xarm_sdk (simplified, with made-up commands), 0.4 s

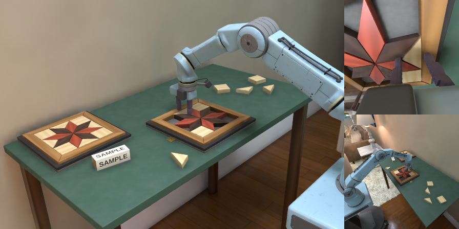R 714 18 40, 0 0 -100, 100 0 0, 44. Base. Camera -182 957 659, 65 -62 -44, -70 -71 -4
arm.set_servo_cartesian([714.0, 18.4, 39.7, 180.0, 0.1, 89.9])
arm.set_gripper_position(518)
base.move(0.0, 0.0, 0.0)

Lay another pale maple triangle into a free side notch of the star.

arm.set_servo_cartesian([707.8, -23.2, 51.5, 180.0, 0.1, 86.7])
base.move(-0.1, 0.0, 0.0)
